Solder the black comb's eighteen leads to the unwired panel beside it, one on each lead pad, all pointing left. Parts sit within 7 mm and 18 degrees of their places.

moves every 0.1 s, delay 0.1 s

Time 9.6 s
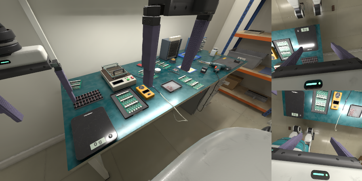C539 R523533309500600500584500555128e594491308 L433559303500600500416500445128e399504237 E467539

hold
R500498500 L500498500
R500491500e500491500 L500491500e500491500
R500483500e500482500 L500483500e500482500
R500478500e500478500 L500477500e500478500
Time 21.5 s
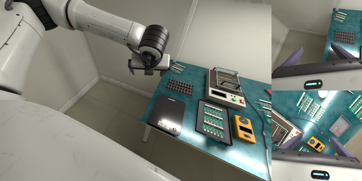C550 R662593301509600500507500400128e623519234 L517582351506582557599500490128e441512330 E527550

hold
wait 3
B500500497
B500500490
B500500483
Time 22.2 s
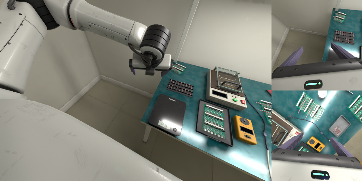C550 R662593300509600500507500400128e623519234 L517582351506582557599500489128e441512330 E527550

B500500476
R501500499 B500500470
L501500499 B500500464
B500500458
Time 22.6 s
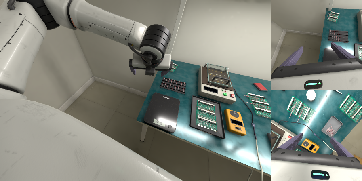C550 R663593300509600500507500400128e623519235 L517582351506582557599500489128e440512329 E527550

B500500451
R500500499500501500500 B500500446
B500500441
B500500437
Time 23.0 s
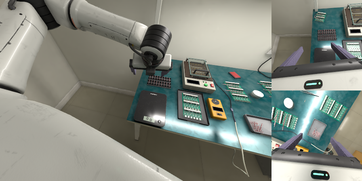C550 R663593300509600500506500400128e623519236 L517582351506582557599500489128e439512329 E527550

L501500500 B500500432
R501500499 B500500428
B500500425
B500500423
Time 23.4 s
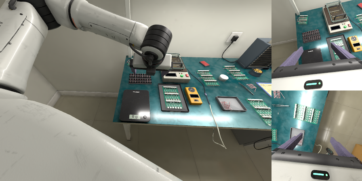C550 R663593300509600500506500400128e623519236 L518582351506582557599500489128e439512328 E527550

B500500421
B500500419
B500500417
B500500417
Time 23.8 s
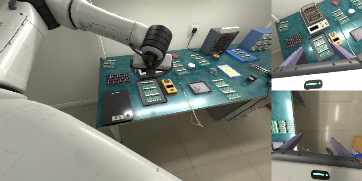C550 R663593300509600500506500400128e623519237 L518582351506582557599500489128e439512328 E527550

B500500418
B500500418
R500500500500500500500 B500500419
B500500421
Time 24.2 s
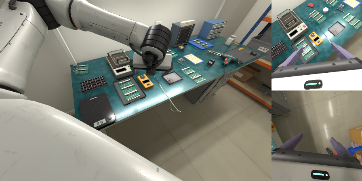C550 R663593300509600500506500400128e623519237 L518582351506582557599500489128e439512328 E527550

B500500424
R499500500 B500500427
B500500430
B500500434
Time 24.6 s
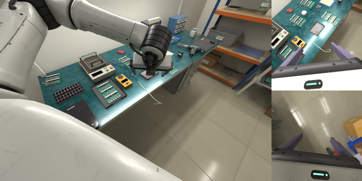C550 R663593300509600501506500400128e623519236 L518582351506582557599500489128e439512329 E527550

B500500438
B500500443
R500500501 B500500449
L499500500 B500500455
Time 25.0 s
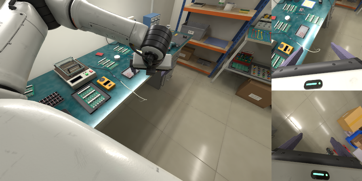C550 R663593300509600501506500400128e623519235 L518582351506582557599500489128e440512329 E527550

R499500501 B500500460
B500500466
B500500473
B500500480
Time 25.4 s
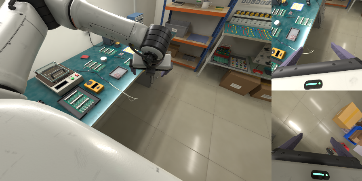C550 R663593300509600501506500400128e623520234 L517582351506582557599500489128e441512329 E527550

L499500501 B500500486
R499500501 B500500493
L499500500 B502500498
B508500500
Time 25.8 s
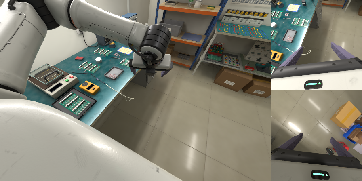C550 R663593300509600501506500400128e623520233 L517582351506582557599500489128e442512330 E527550

B516500500
R501501501 B524500500
B531500500
B538500500
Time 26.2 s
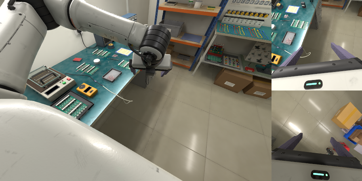C550 R663593300509600501506500400128e622520232 L517582351506582557599500489128e441512329 E527550

B545500500
B551500500
B556500500
B560500500
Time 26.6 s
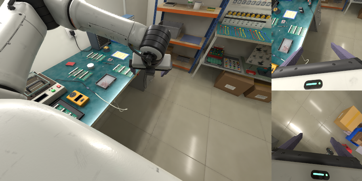C550 R663593300509600501506500400128e622520230 L517582351506582557599500489128e440512327 E527550

B563500500
B566500500
B568500500
B570500499
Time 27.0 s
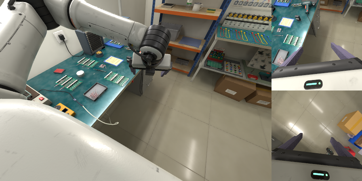C550 R663593300509600501506500400128e621520230 L517582351506582557599500489128e440512327 E527550

B570500499
B569500500
B567500500
B564500500
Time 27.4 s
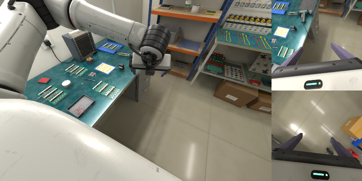C550 R663593300509600500506500400128e621520230 L517582351506582557599500489128e440512327 E527550

B561500500
B557500500
B552500500
B546500500
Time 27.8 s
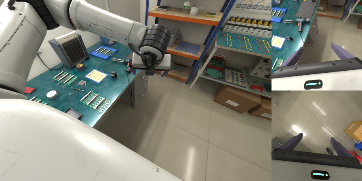C550 R663593300509600500506500400128e621520230 L517582351506582557599500489128e440512327 E527550

B540500500
B534500500
B527500500
B519500500
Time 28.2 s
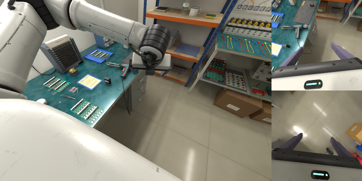C550 R663593300509600500506500400128e622520232 L517582351506582557599500489128e441512328 E527550

B510500500
hold
B500500505
B500500514
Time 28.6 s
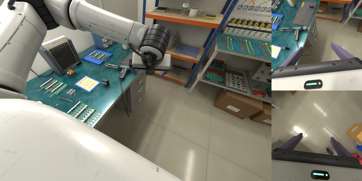C550 R663593300509600500506500400128e623520233 L517582351506582557599500489128e442512330 E527550

B501500523
R499500502500499500500 B501500531
L499500500 B500500539
B500500546
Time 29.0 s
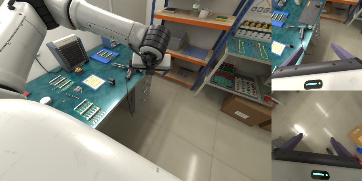C550 R662593301509600501506500400128e623520231 L517582351506582557599500489128e443512331 E527550

B500500553
R500500501 B500500559
L499500501 B500500564
B500500569
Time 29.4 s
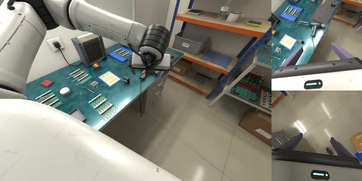C550 R662593301509600501507500400128e623520230 L517582351506582557599500489128e444512331 E527550

R499500500 B500500574
L500500499500499500500 B500500577
B500500579
L500500500 B500500580
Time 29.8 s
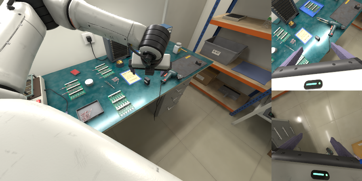C550 R662593301509600500507500400128e623520230 L517582351506582557599500490128e444512331 E527550

R500500501 B500500581
B500500580
B500500579
B500500576
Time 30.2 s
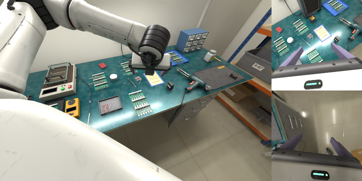C550 R662593301509600500507500400128e623520230 L517582351506582557599500490128e445512331 E527550

B500500573
B500500569
B500500565
R501499499 B500500559
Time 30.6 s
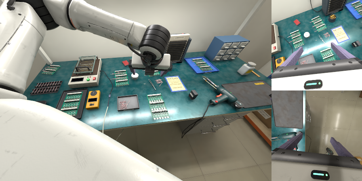C550 R662593301509600500507500400128e623520231 L517582351506582557599500490128e444512331 E527550

B500500553
B500500545
L501500500 B500500538
R500501499 B500500530
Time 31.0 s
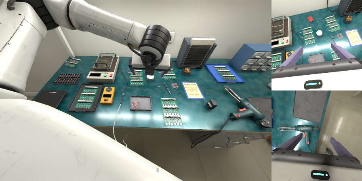C550 R662593301509600500507500400128e623520232 L517582351506582557599500490128e443512331 E527550

B500500522
R501500499 B500500514
R501500499 L501500499500501500500
R501500499
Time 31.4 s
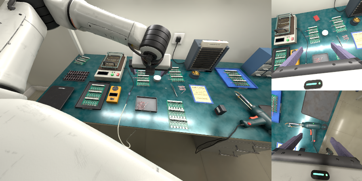C550 R662593300509600500507500400128e623520233 L517582351506582557599500490128e442512330 E527550

hold
hold
hold
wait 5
R500507502500500500460
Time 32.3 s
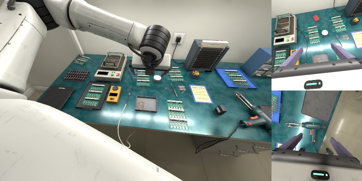C550 R663593300509600501507500400128e623520233 L517582351506582557599500489128e441512330 E527550

R500514504500499500460
R499523506500499500460
R499528508500499500500
R499530508500498500460
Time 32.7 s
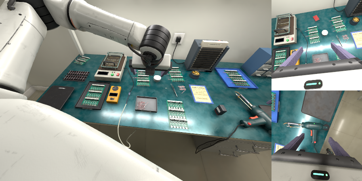C550 R662601302509600500508500400100e623523235 L517582351506582557599500489128e441512330 E527550

R499529508500498500477
R499523506
R500515505
R500507502
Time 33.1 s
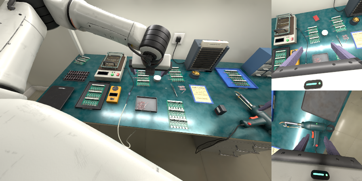C550 R662612305508600500510499400066e621530240 L517582351506582557599500489128e441512330 E527550

hold
hold
hold
hold
R501508500501499500500
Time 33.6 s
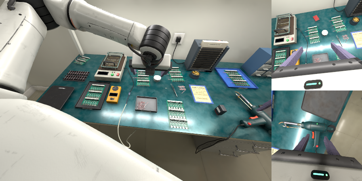C550 R662613306509600500510500400066e620531241 L517582351506582557599500489128e441512330 E527550

R502517500
R503524500
R503526501
R502524501
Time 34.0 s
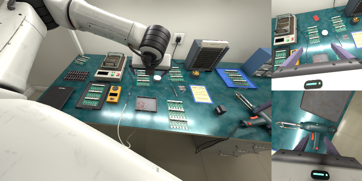C550 R663619306509600501510500401066e620534242 L517582351506582557599500489128e441512330 E527550

R501518500
R501509500
hold
R500500500
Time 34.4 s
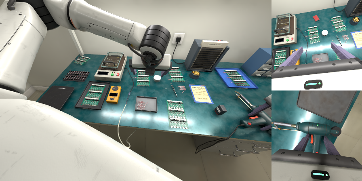C550 R663627306508600501510500401066e618540244 L517582351506582557599500489128e441512330 E527550

R500500500500500500494
hold
hold
R500500500500500500494
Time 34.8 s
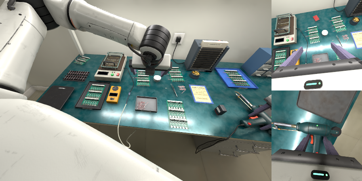C550 R663627306508600501510501401060e618540244 L517582351506582557599500489128e441512330 E527550

hold
R500500500500500500494
hold
R500500500500500500494
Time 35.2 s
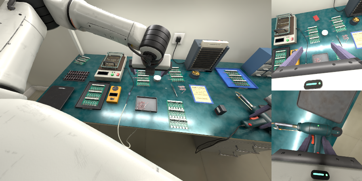C550 R663627306508600501510501401049e618540244 L517582351506582557599500489128e441512330 E527550

hold
R500500500500500500494
hold
hold
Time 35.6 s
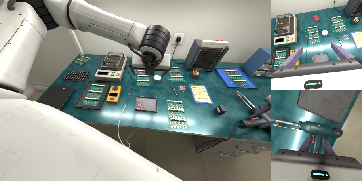C550 R663627306508600501511500401045e618540244 L517582351506582557599500489128e441512330 E527550

R500500500
hold
R500498500
R500491500
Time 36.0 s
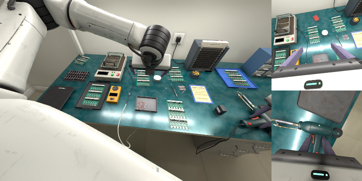C550 R663627306508600501511500401045e618540244 L517582351506582557599500489128e441512330 E527550

R501480500
R500467500500500500504
R500458501
R500455500
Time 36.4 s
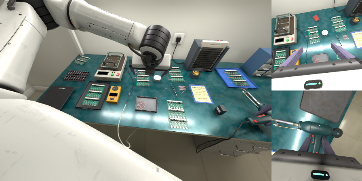C550 R663617306508600501511500401045e620535242 L517582351506582557599500489128e441512330 E527550

R499456500
R500463500
R500471500
R500484500
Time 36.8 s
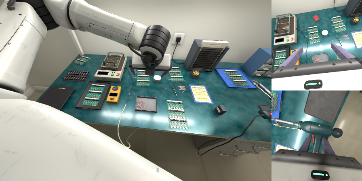C550 R663600306508600501510500401044e621526240 L517582351506582557599500489128e441512330 E527550

Re498493501
hold
hold
hold
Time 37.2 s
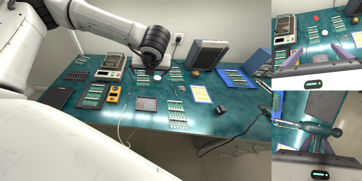C550 R663598306508600501511500401044e620523240 L517582351506582557599500489128e441512330 E527550

hold
hold
hold
hold
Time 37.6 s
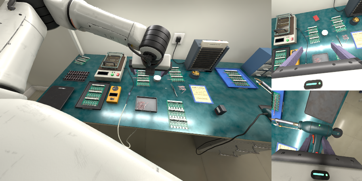C550 R663598306508600501511500401044e620523240 L517582351506582557599500489128e441512330 E527550

hold
hold
hold
R500489500499496497500 L499491501500500500494
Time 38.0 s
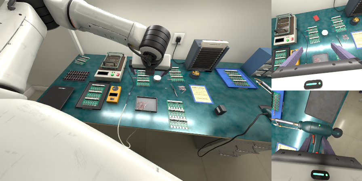C550 R663598306508600501511500401044e620523240 L517582351506582557599500489128e441512330 E527550

R498481500499492495500 L495483503
R489479498498488494500 L481483510
R479483496497485494500 L466488519500500500494
R474488496497484493500 L454492526
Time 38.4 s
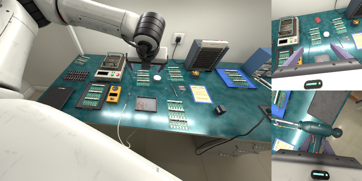C550 R660591305516599501525497403044e621519237 L511576354506582557599500489118e436510329 E527550

R473494496497484493500 L447496530500500500494e443508485
R473497496497484493500 L445499531
R474498496497484493500 L444499531500499500494
R475498496496484494500 L442500528
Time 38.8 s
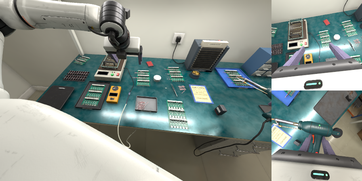C550 R648588304527596502547488413044e623512229 L488574367507582557599500489106e412514323 E527550

R475499497496484494500 L441500525501499500494
R476499497497483493500e502500494 L440500522
R476499497497483493500e503502494 L439499519500499501494
R476498497497484493500 L438500515500499501500
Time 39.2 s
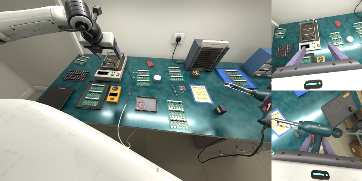C550 R638588302537593505566478428044e623510226 L462574378506582557599499490094e391524310 E527550

R476498498497484493500 L437500511500499500494
R476498497497484493500 L435500507
R475498497497484493500 L436500505501499501494
R475499498497484493500 L437504503e485523467
